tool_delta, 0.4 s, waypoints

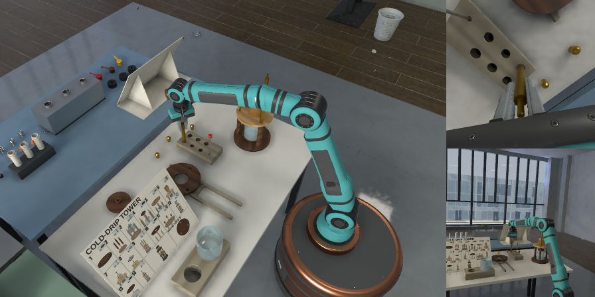R -167 1200 1180, 0 100 0, -90 0 -43, 17. Base. Camera 1340, 2 75 66, 100 -2 0

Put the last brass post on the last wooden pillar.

R501489444500501501490 B500500500
